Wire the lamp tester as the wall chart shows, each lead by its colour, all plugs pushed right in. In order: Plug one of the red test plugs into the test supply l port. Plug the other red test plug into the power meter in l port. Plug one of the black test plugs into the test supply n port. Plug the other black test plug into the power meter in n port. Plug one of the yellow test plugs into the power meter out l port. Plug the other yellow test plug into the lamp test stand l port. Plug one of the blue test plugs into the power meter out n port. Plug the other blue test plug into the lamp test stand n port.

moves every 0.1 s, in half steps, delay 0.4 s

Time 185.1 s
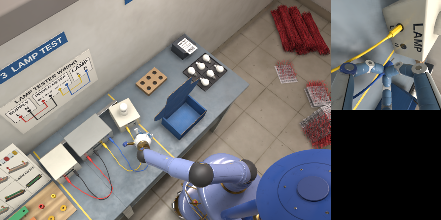C564 R490849382491572569543440568006t500486633i506503628m490508633e549754307

R498500503502500501500
hold
hold
R495498504
R493498507
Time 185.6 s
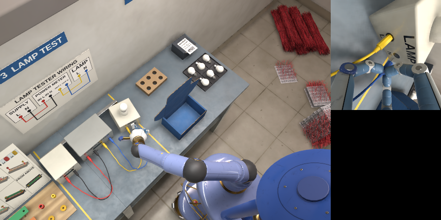C564 R485850389494571570546440565006t500486633i506503629m490508634e546758311

R497500508
R502502508
R502502508
R503502507
R501502506
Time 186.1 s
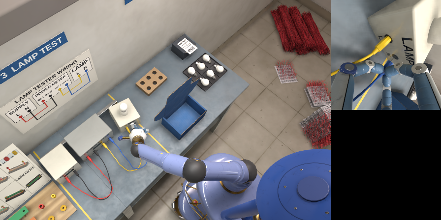C564 R484850390494571570546440565006t500486633i506503629m490508634e545758312

R500502504
R497500505
R497500505
Rt500506496i498499500m507493494
Rt500507496m508493494
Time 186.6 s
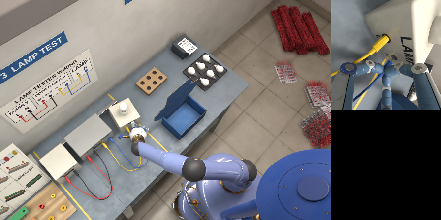C564 R485850392494571570546440565006t500486633i506503629m490508634e545758313

Ri497499499m509493493
hold
R498498503t500508495i496498498m509492492
R495498504i497498499
R494498506
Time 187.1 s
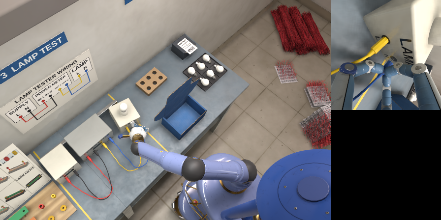C564 R484850392493571570546440565005t500486633i505503629m490508634e545759313

R495500508
R496500509
hold
Rt500507496i500500501m508493494
hold
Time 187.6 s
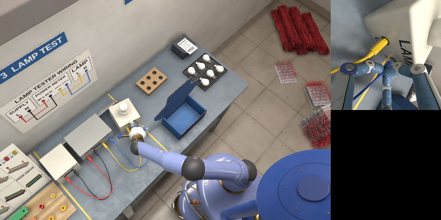C564 R484850392493571570546440565004t500486634i503502628m490508634e544759314

hold
Rt500506496i501501501m507494494
R498500503t500502497i506503503m501497496
R499500502t500497499i511506505m496500498
Rt500495500i512507505m494501499
Rt500495500m493501500
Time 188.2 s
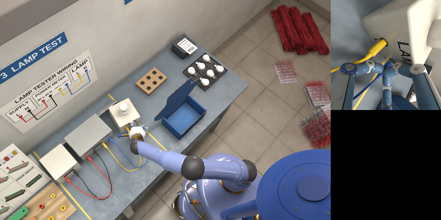C564 R483850393493571570546440565004t500486634i503502628m490508634e544759314

Rt500496500i508505502m496501500
Rt500497500i508506503
Ri509506504
R499498502502498501500t500498500i510506504
R499498502505494503500i511507505
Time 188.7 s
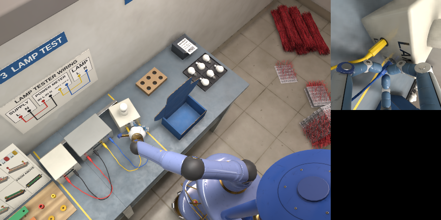C564 R483850393493571570546440565017t500482632i511506630m484509632e544759314

R501500498511490505500i512507505
R503502492518486509500
R505504489520482510500i510505504
R509506487520482510500t500500501
R506504490515488507500t500501501i497498499
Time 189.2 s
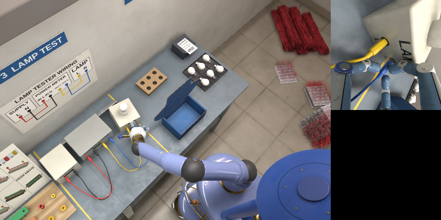C564 R484851393489567573545438564021t500480632i514509631m484509632e544760309

R502500494508494503500i493496498
Rt500501500
hold
Ri498499499
R502502501t500505499i495497499m504498500
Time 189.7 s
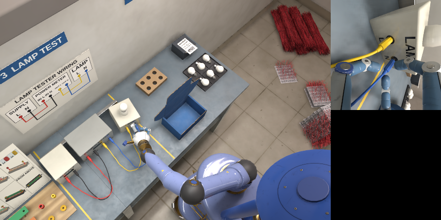C564 R484851390474556579541433561025t500481633i520512634m483509632e544769291

R506504502
R506504502t500505500i495497500m504498500
Rt500504500i496497500m504498500
Rt500504500i500500499m504498500
Rt500504500i501500499m504498500
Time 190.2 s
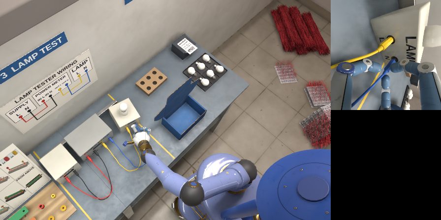C564 R485852391474555579541432561015t500484632i513508633m486508632e544770291

Rt500504500m504498500
R501498503t500503498i495497498m504497497
R500494504t500509493i485492490m513492489
R497494505t500515487i479488482m521488480
R495496508t500517486i479488481m522487478
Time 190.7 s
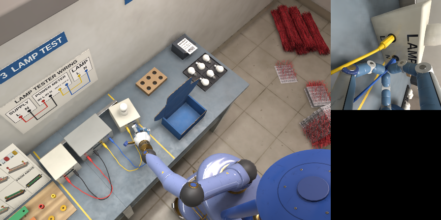C564 R485852390474555579541432561008t500490633i513507632m490506633e544770290

R493498515i483490485
R491498518
R489496521
R490498520
R493498515
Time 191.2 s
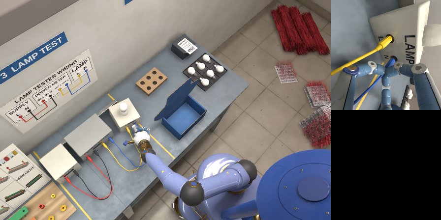C564 R485851391474556579541432561001t500491632i505503628m491505632e544769292

R495498508t500515488i486492488m520488481
R500500500t500505494i496498496m510495490
R504500498t500493500i509505503m496502498
R506500494t500488502i513507505m491505501
R506498490t500487503i513508505m489506502
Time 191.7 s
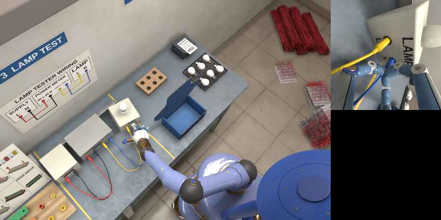C564 R484851393474556579541432561001t500491632i505503628m491505632e544769294

R506498487t500493501i508504503m492504502
R506498490t500499500i503502501m497502501
Rt500501499
R501500498
hold
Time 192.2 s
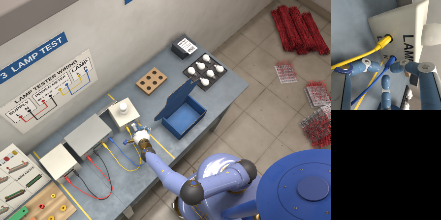C564 R485850391474555579541432561026t500478634i517510632m482510632e545769291

hold
hold
R503482488499500502500
R507460474495500504500
R513440468485502509500e549412524
R518430471475504513500t500497500i503501500m498501500
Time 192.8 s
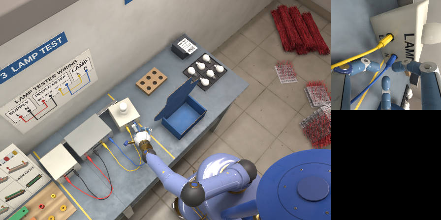C564 R486850390474555579541432561027t500479633i518511633m481511633e545769290

R521422475470504514500t500492500i507504500m493504500
R522420476469504516500t500490500i509505500m491505500
R523424479469504516500
R522428481473502513500
R517440485483502508500
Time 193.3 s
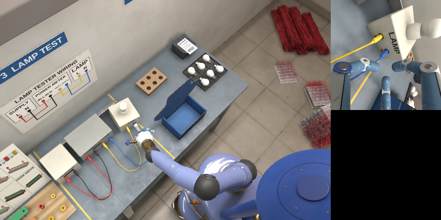C564 R490832382469567568549450571036t500473633i522513633m478513633e560746298

R514456490
R506476494
hold
R500500500
hold
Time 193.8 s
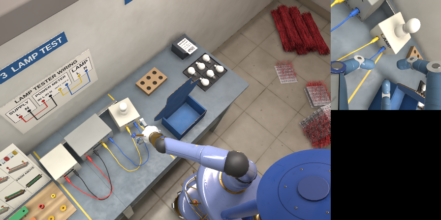C564 R494817377464574557554467577048t500468633i527516633m472516633e580729311

hold
hold
hold
hold
hold
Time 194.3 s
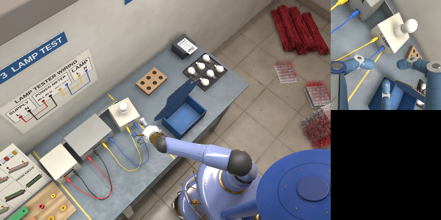C564 R494817377464574557554466577048t500468633i528516633m472516633e581729312

hold
hold
hold
hold
hold
